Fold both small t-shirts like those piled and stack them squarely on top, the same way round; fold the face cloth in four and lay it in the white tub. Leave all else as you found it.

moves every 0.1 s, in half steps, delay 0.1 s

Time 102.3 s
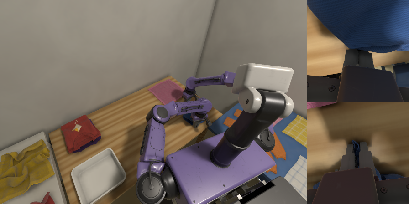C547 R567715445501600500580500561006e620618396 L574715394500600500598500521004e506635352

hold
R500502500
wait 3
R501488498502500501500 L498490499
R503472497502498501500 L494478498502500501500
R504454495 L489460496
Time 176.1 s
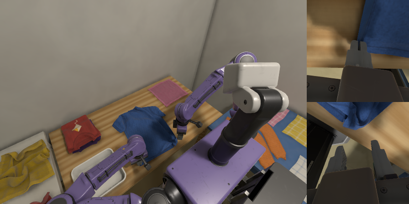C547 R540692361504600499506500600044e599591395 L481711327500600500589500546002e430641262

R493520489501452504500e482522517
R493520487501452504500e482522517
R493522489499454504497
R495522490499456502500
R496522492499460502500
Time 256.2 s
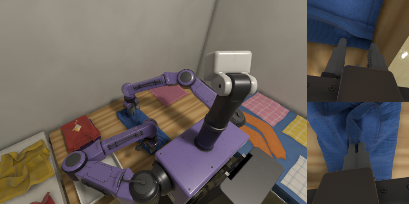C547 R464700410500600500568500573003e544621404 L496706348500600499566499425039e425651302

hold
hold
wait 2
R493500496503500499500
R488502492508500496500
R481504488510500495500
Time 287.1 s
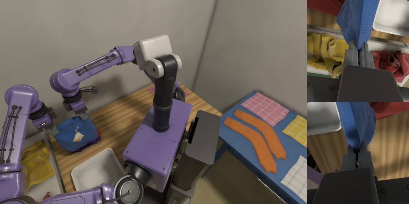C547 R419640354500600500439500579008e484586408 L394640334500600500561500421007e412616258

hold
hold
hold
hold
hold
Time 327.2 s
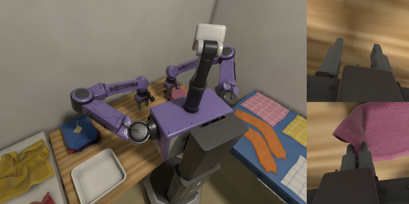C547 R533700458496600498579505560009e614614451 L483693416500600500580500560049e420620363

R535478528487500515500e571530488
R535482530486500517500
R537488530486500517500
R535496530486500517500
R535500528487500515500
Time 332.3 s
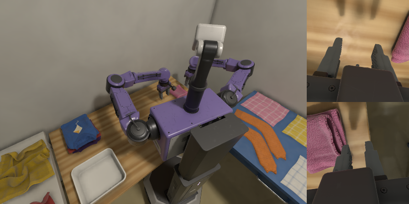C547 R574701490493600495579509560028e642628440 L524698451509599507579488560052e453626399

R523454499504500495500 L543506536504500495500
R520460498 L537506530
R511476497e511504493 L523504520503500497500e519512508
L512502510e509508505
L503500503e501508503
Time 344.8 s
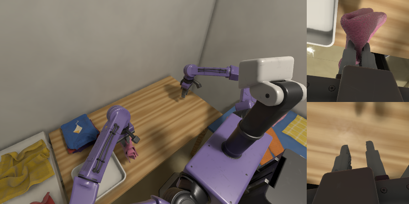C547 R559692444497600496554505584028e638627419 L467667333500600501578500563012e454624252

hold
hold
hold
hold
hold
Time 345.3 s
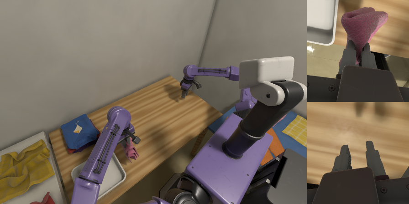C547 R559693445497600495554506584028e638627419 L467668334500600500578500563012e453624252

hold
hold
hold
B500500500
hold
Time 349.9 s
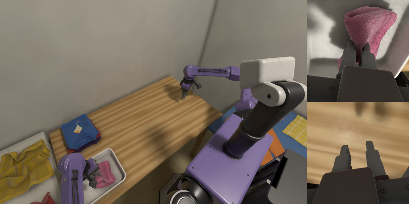C547 R559693445497600495554506584028e638627419 L429701308515598512578481559012e461640228

L487532488
L488532490497500503500
L490530493499500504500
L492528493499500504500
L494526494497500503500
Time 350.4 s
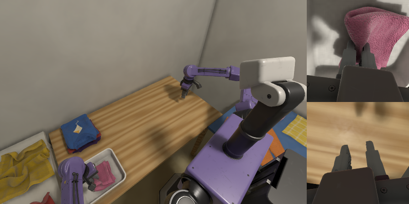C547 R559693445497600495554506584028e638627419 L426708306513599510579484559012e461641229

L495522496497500503500
L497514497
hold
hold
hold
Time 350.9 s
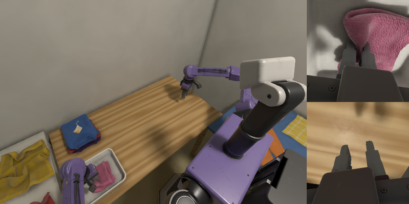C547 R559693445497600495554506584028e638627419 L426710305511599509579486560012e460641229

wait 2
L500502500500500500510
L500504500500500500511
L496506499
L495504496500500500512
L490504493
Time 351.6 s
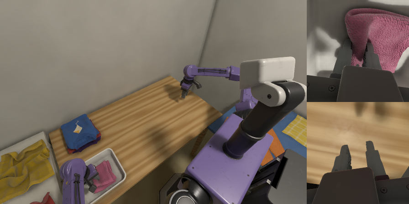C547 R559693445497600495554506584028e638627419 L425711305512599509579486560034e460641229

L486502490499500502511
L485502487
L486500490
L490498493
L493492496
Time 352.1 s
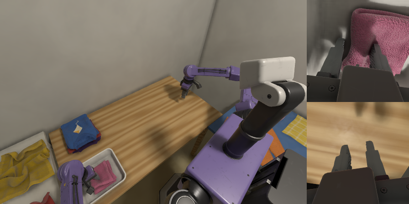C547 R559693445497600495554506584028e638627419 L423711304511599508579486560046e460641229

L497486497
L499480497
L499474497497500503500
L498468499
L498462499496500505500
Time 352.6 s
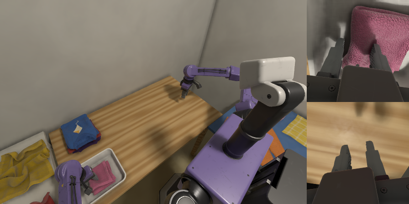C547 R559693445497600495554506584028e638627419 L422708303510599508579487560046e461641228

L500458500496500505500
L500456500494500506500
L500454500494500506500
L499452502
L503448505496500505500e497498501
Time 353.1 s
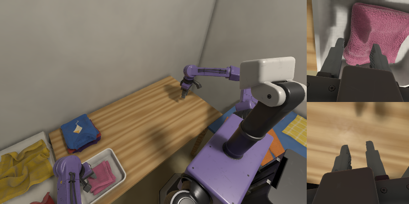C547 R559693445497600495554506584028e638627419 L422700303506600505580492560046e461640228

L505442510496500505500e494496506
L506436514496500505503e493496510
L509432519497500503500
L508432521497500503500
L510434522497500503500
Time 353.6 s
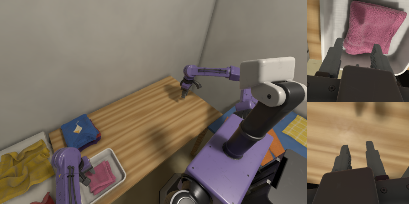C547 R559693445497600495554506584028e638627419 L423687305503600502580497560049e460638230

L508440521497500503500
L509448519497500503500
L505458516
L505474510
L503486505
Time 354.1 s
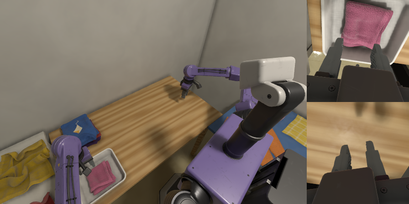C547 R559693445497600495554506584028e638627419 L425675309500600500580500560049e458635234

hold
hold
hold
R502494492500500500507 L513496506499500502504
R507488485502500501513 L527492513501498503508
R510480476 L544488522503498503500
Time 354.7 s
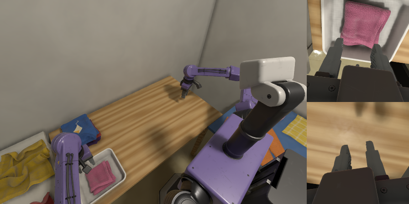C547 R559693445497600495554506584033e638627419 L425674310500600500580500560053e458635234

R513474471504502501505 L553484525505496504503
R514470467504502501500 L562482530505496504500
R516468463504502501506 L567480533505496504503
R519466460503502503500 L572478537507496504500
R519462458503502503505 L578478539507496504504
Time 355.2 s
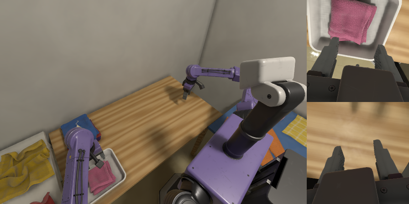C547 R561687438496600498555504583052e645629416 L437670316497600503578500562063e458633234

R518462455503502503500 L580476539507496504500
R518460455504502501506 L582476540507496504503e492488519
R518462455504502501500 L580476539507496504500
R518462455504502501506 L580478539507496504503
R517464457504502501500 L577478536507496504500
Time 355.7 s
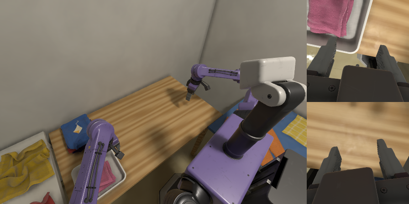C547 R565680430494600501556502583063e650631413 L452666323493599508576500564070e457631237

R518466462504500501505 L573478535506496506504
R515470465504500501500 L565480533
R514472469504500501506 L556482528505498504503
R510478474 L547486523
R508482480 L536490518504498501500
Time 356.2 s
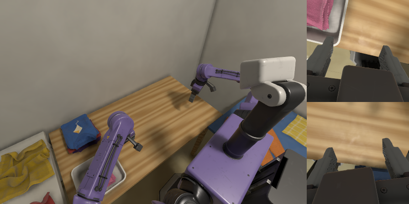C547 R568673422493600504557500582080e654634411 L467662330489599511575501566080e455625244

R504488487500502500500 L524494511
hold
hold
R500500500
L500500500
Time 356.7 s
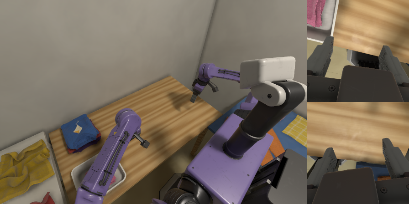C547 R569670419493600505557500582080e655634410 L472660333489599513574500567080e455623246

hold
hold
hold
hold
hold
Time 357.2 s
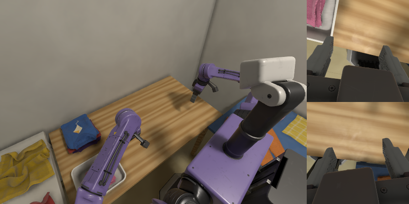C547 R569670419493600505557500582080e655635410 L472660333489599513574500567080e455623246

hold
hold
hold
hold
hold
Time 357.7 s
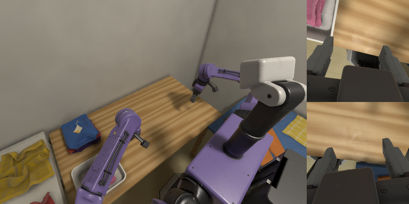C547 R569670419493600505557500582080e655635410 L472660333489599513574500567080e455623246

done
